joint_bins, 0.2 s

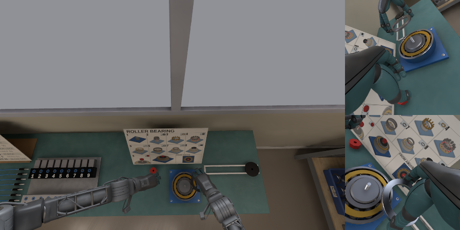R joints -48 14 -17 111 -6 -24 2, 179 -140 111, 0 1 -100, 92 39 0, 92, tips 15 -8 124, 21 100 126, 4 99 126, -12 96 121. L joints 9 52 -82 108 11 -22 8, 175 111 111, 1 1 -100, -30 95 0, 30, tips 15 -24 124, 21 -70 126, 4 -69 125, -13 -70 122. Torso joints 722. Base. Head 0 69. Camera 216 0 1000, 36 0 -93, 0 -100 0

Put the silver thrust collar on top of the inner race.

136 122 110 115 119 130 118 206 128 126 128 128 128 128 128 128 128 128 128 128 128 128 128 128 128 128 128 80 128 128 128 128 128 128 128 128 128 128 128 128 128 128 128 128 128 128
